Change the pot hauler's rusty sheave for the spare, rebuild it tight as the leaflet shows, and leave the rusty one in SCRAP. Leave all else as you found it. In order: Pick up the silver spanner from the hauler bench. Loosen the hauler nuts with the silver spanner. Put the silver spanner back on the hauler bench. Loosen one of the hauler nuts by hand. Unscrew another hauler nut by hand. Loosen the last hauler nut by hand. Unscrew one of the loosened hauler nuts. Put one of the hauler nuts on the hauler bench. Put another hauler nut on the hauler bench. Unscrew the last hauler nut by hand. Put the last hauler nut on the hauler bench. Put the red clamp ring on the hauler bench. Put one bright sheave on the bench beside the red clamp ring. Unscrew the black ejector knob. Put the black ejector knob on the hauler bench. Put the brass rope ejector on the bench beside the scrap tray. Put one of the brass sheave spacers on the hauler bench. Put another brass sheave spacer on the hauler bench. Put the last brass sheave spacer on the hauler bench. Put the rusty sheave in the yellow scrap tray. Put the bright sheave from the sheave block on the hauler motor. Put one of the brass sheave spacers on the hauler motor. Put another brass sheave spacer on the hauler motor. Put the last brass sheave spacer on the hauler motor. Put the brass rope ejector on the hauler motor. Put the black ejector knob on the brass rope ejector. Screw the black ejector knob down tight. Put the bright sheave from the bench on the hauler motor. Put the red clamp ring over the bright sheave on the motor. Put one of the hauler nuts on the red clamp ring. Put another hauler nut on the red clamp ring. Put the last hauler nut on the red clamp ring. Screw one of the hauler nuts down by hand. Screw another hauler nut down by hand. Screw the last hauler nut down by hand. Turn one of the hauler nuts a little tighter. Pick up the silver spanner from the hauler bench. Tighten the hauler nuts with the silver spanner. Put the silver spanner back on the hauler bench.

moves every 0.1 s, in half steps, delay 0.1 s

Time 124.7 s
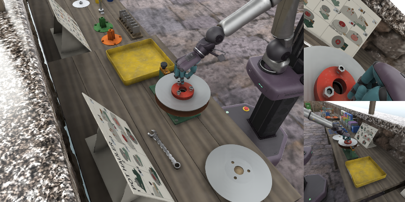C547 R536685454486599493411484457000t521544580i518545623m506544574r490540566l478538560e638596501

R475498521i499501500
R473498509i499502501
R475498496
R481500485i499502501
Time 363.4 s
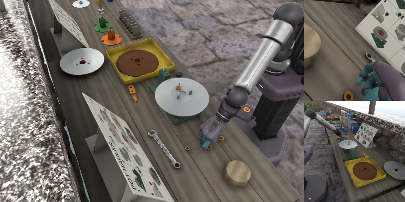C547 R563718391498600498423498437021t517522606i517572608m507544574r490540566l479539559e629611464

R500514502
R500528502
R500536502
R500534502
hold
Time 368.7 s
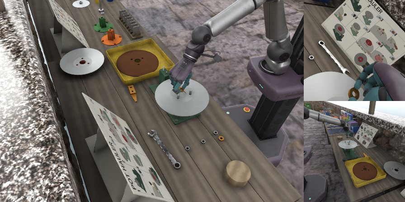C547 R531683436498600499433498426008t518530606i518562608m507545563r490543556l478542551e620603504

R497518509
hold
hold
hold
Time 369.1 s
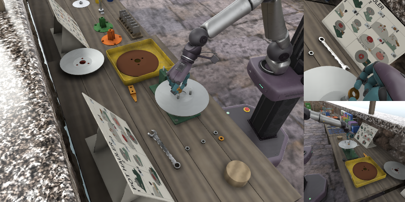C547 R531685437498600499434498425008t518530606i518562608m507545563r490543556l478542551e619604504

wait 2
R501506504497500496500
R501512504497500494500e482510513
R501516504e482512513
R501516504497500496500e483510509
R500516502497500496500t498505497
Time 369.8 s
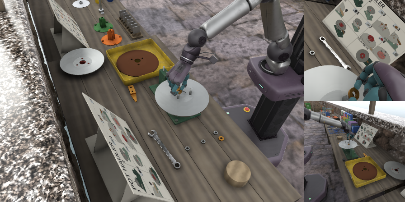C547 R531687437501600498434499425008t518530606i518562608m507545563r490543556l478542551e617605506

R501520504495500495500
R501528504493500493500
R501534504492500491500
R500538502493500493500
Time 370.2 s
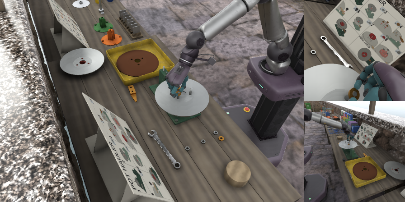C547 R531690437503600496433499425008t517530607i518562608m507545563r490543556l478542551e615606507

R500538502495500495500
R500526502
hold
hold
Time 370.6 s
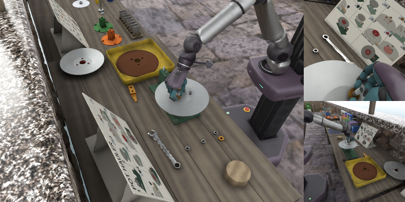C547 R531696437506600493433499425008t517530607i518562608m507545563r490543556l478542551e611609508

hold
hold
Rt500502498i501496498
Rt500500501i500499500
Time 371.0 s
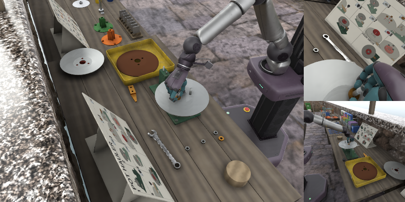C547 R531697437506600492433498425008t517530607i518562608m507545563r490543556l478542551e611609508

Rt500498500i500502500
Rt499495500i499504500
Rt499491501i499510500m500499503r500499502l500499501
Rt500493500m500499507r501496504l501497503
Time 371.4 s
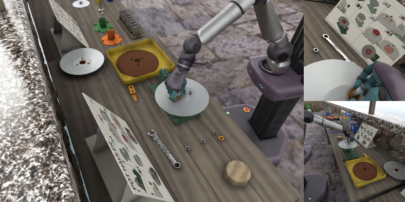C547 R531697437506600492433498425013t516527607i517565608m507545563r490543556l478542551e611609508

Ri499505500m500498507r500499505l500499504
Rm500500506r500499503l501499503
Rt500500499m500500505r500501505l500501504
Rt500501500i500499500l501499504
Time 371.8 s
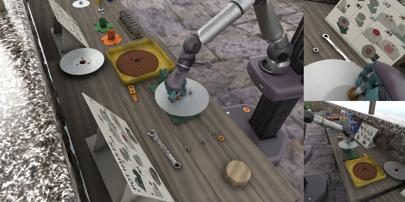C547 R531697437506600492433498425022t517521607i516572608m507543571r490541561l478540555e611609508

R502486502l501499504
R502466502r500500502
R502440502l500500501
R502418502r500499501
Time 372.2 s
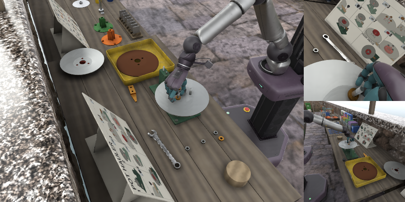C547 R531695437506600492433499425020t517522607i517571608m507543574r490541565l479539559e612608508

R517416491r500499501
R546428470502502502500
R576450448502504502500
R602472430503506504500
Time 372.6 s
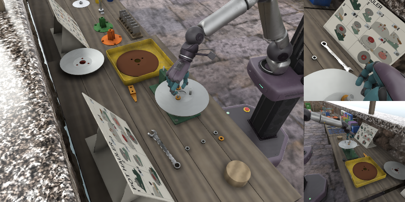C547 R533684436506600492433498425020t516522607i517571608m507543574r490540566l478539559e617605507

R612486422503508504500
R620494418503506504500
R622498416503506504500
R622498418503506504500
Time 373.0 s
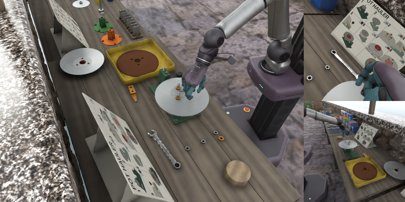C547 R551680423504600494431498428020t516522607i517571608m507543574r490540566l478539559e631598500

R620504418503506504500
R620512418503508504500
R605538427503508504500
R584572443503508504500
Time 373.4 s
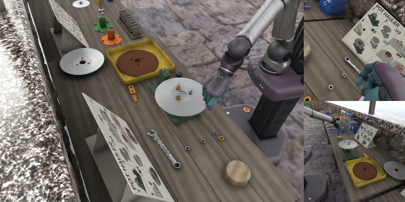C547 R569681409502600496428498430020t516522607i517571608m507543574r490540566l478539559e640596494

R557604464503508504500
R531628480503506504500
R515634491501506504500
R506632499501506504500
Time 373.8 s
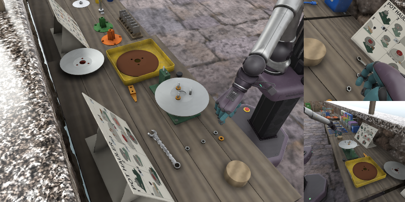C547 R577697403500600498425498433020t516522607i517571608m507543574r490540566l478539559e639599484

R504616501
R503592504
R503562504500502502500
R501534504
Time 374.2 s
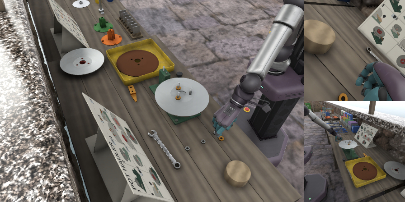C547 R578713402499600498424498435020t516522607i517571608m507543574r490540566l478539559e638602474

hold
hold
hold
hold
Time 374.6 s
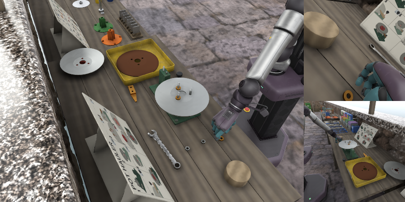C547 R578718403498600498424497435020t516522607i517571608m507543574r490540566l478539559e639604470

R500514500
R498528498
R498538498
R500534498
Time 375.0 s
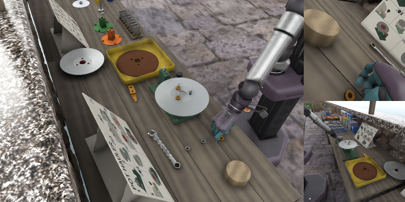C547 R577721402498600498424497435020t516522607i517571608m507543574r490540566l478539559e639605467

R500522500
R502510502500500500500
hold
hold
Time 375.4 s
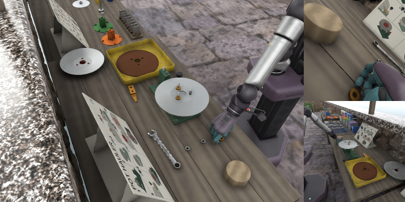C547 R577724402498600498424497435020t516522606i517571608m507543574r490540566l478539559e639607465

Rt501505500i501495500
hold
Ri501495500
Ri500495500
Ri500495500
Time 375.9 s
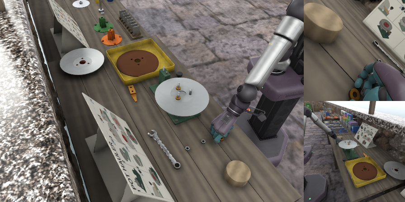C547 R577724402498600498424497435012t517527606i518565608m507543574r490540566l478539559e639607465

Rt500502500i500495500
Rt500503500i500495500
Ri500497500
Rt500502499i500498499r500500499
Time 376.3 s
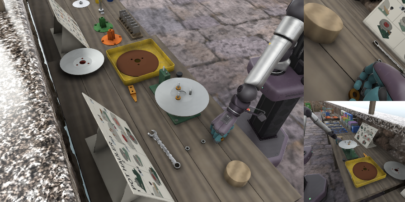C547 R577724402498600498424497435009t517528606i518561608m507543574r490540566l478539559e639607465

Rt501505498i501495497m500500497r500500497l501501498
Rt501507497i502493496
Rm500500497r500500497l501501497
Ri501492496m500500497r500500497
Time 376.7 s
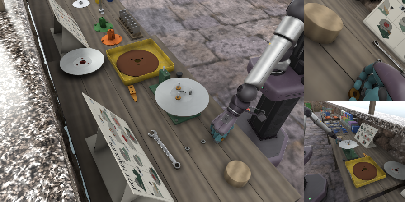C547 R577724402498600498424497435008t518530606i519562608m507543571r490540563l479540557e639607465

Rt500505497m500500497r500500497l500500498
Rm500500497r500500497l500500498
hold
Rm500500497r500501497l500501498
hold
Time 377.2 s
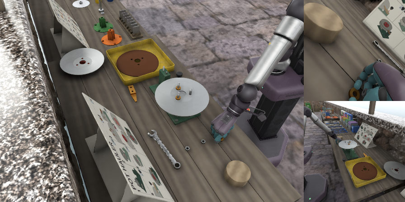C547 R577724402498600498424497435008t518530606i518562608m507543567r490540560l479540554e639607465

Rm500500497l500501498
Rm500501498r499501498l500501498
hold
hold
R500482502500506500500m500501499r500502499
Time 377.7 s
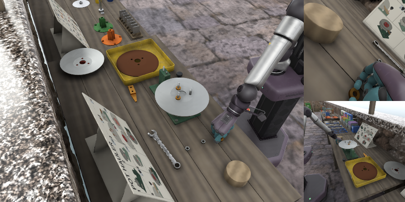C547 R577724402498600498424497435008t518530606i518562608m507544563r490542556l478542552e639607465

R500460502500512500500
R500430502500524500500
R502410502500536500500
R502396502500546500500
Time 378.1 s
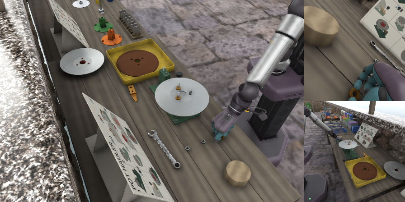C547 R577720402498600499421498439009t518530607i518562608m507545562r490543556l478542551e641605466

R502390502500550500500
R502386502500552500500
R503386504500554500500
R501388504500554500500
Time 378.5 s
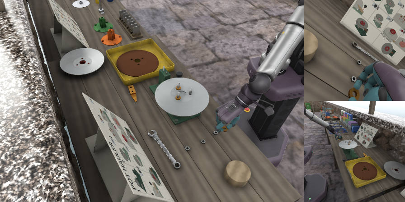C547 R577704402498600499408498461009t518530607i518562608m507545562r490543556l478542551e651601470

R499392506500554500500
R491406516500552500500
R479422530500552500500
R464448551500552500500
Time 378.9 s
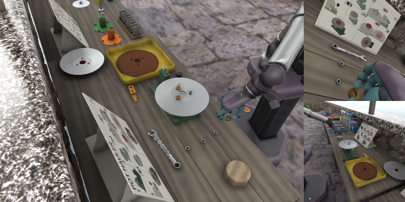C547 R577687403498600499401498489009t518530607i518562608m507545562r490543556l478542551e656599473

R453468567502554500500
R443484579502554500500
R436492586502554500500
R434496588500554502500
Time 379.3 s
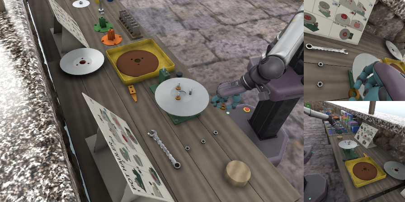C547 R571681411498600500402498517009t518530607i518562608m507545562r490543556l478542551e655600472

R432500591500554500500
R432500589500552500500
R432498589500552500500
R432498591500552500500
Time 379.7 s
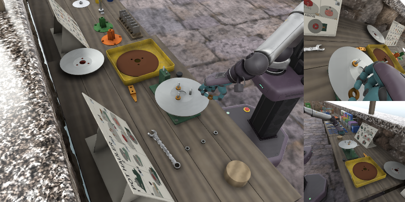C547 R559680427498600501412498548009t518530607i518562608m507545562r490543556l478542551e651602468

R434498588500552502500t499505497
R441506581500552502500
R451512569500548502500
R468524548500540500500
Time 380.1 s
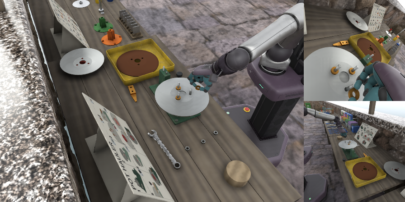C547 R550680438498600501426498568008t518530607i518562608m507545562r490543556l478542551e646604465

R482530527502528500500
R494526511500516500500
hold
R501506504500504500500
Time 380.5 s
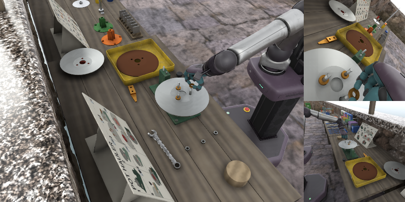C547 R546685444499600502440497580008t518530607i518562608m507545562r490543556l478542551e642608461

hold
hold
hold
R502502500494500503500
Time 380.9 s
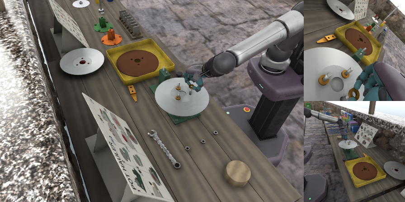C547 R546686444499600502441497581008t518530607i518562608m507545562r490543556l478542551e641609460

R502508500492500503500
R502512500491500506500
R502516502
R502518502
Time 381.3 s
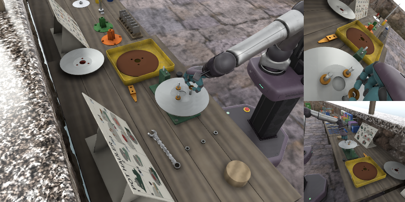C547 R545687444496600499441499581008t518530607i518562608m507545562r490543556l478542551e642608461

R502520502497500505500
R503530504493500507500
R502536502492500510500t499507496i501492497
R502544502493500509500
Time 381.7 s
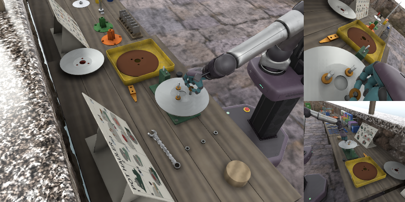C547 R545690444493600496441499581007t517531606i518561605m507545562r490543556l478542551e643608461

R502552502497500505500t501507498i501492499
R503550504
hold
hold
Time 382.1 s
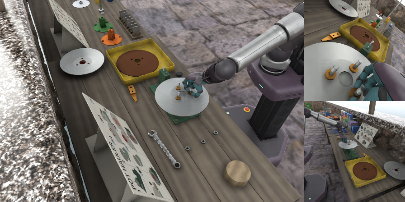C547 R545696444491599494441499581007t516532606i518562608m507545562r490543556l478542551e643609460

hold
R500498502500500500500
hold
hold
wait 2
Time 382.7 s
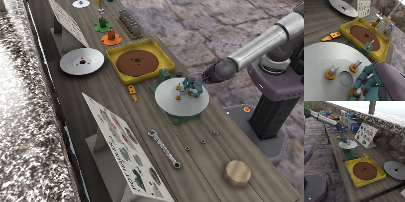C547 R545696444491599494441500581007t516531607i518561608m507545562r490543556l478542551e643609460

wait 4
Rt501503498i501496498
Rt500499500i500501500
Rt500497500i500502500
Rt500495501i500504500
Rt500491500i499510499m500499503r500498502l500499502
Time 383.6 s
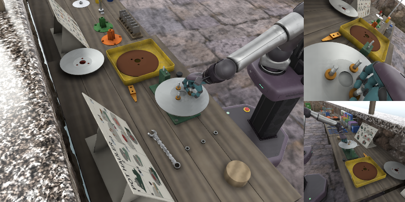C547 R545696444491599494441499581009t516530607i518563609m507545562r490543556l478542551e643609460

Rt500494500m500498508r500499504l501498503
Rt500496499i499505499m500499506r500498507l501498506
Rm499500510l500500504
Rm499501509r500500504l500500503
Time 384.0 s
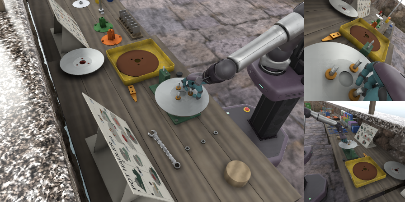C547 R545696444491599494441499581021t517522607i517572607m507544569r490541561l479540556e643609460

Rr500500502l500500502
R502492502m500500501r500500502
R502478502m500500498
R502460502r500500501l501500501
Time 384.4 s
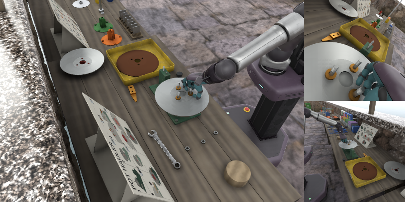C547 R545695444491599494441499581021t517522606i517572607m506544576r490541565l478540558e643608460

R502442502r500499501
R502436502l500499501
R502434502
R501450504
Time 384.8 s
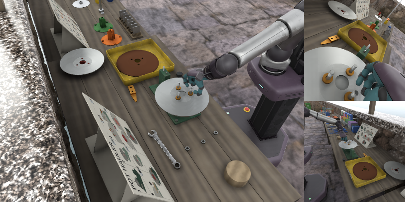C547 R546687444491599494441499581021t517522606i517572607m506544575r490540566l479539560e644606463

R500468502
hold
hold
hold
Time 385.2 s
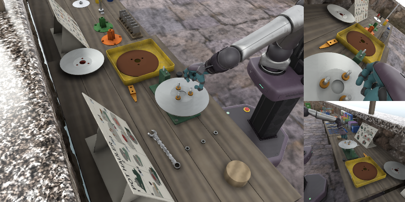C547 R545682444491599494441499581021t517522606i517572607m506544575r490540566l478539560e645605464

R503498504
Rt500500502i500501503
Rt501494510i500508512m500501513
Rt501483516i503521517m499515535
Rt499472514i503528512m499546546
Rt500474507i507522504m501559534
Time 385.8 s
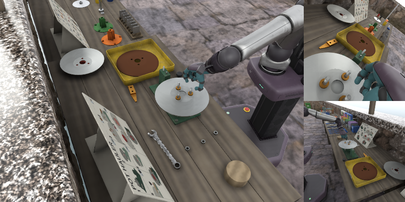C547 R546682444491599494441499581045t518510620i518589624m505551602r490540566l478539560e645605464

Rt499485501m502540514
Rt499493499i504503499m501522501
Rt498497499i501501500
hold
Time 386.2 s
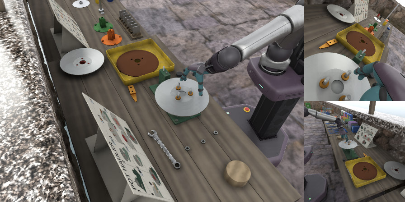C547 R546682444491599494441499581096t516489624i524605625m506602626r490540566l478539560e645605464

Rt499501500i500499500m500499500
R500484502t500513501i500487501m500488500
R500464502500498500500t500516501i500486501
R483450509500490500500t500514501i500489500m500489500
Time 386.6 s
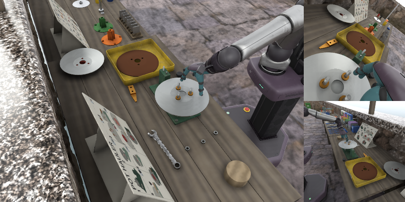C547 R546682444491599494441499581094t515492624i524600626m506602626r490540566l478539560e645605464

R455452522502478500500t500513500i500490500m500488500
R421464538502468500500t500513500i500489500m500488500
R395480551504460499500t500506500i500489500m500488500
R380490557504456499500t500504500i500496500m500495500
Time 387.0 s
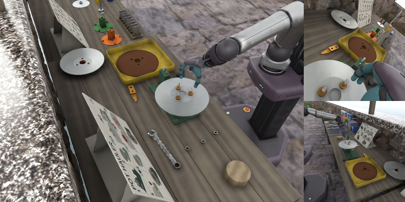C547 R540675446492599494435499576059t515511624i524584626m506586625r490540566l478539560e643604467

R372494561504454499500t500503500i500497500m500495500
R370496561504454499500
R368498561504454499500t500505499i500495499m500496499
R368498561502456500500t501517497i499490498m500491497r500501498l501501498
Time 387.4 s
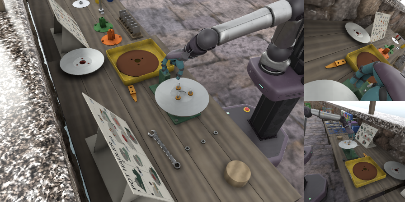C547 R522674455494600495419499558047t515515624i524578626m506578626r490540566l478539560e632606470

R367498562502456500500t500499500i500501500m501500500r500500501l501500500
R367498562502454500500t500495501m500503501r500500501
R367498562502454502500
R374508558502454502500
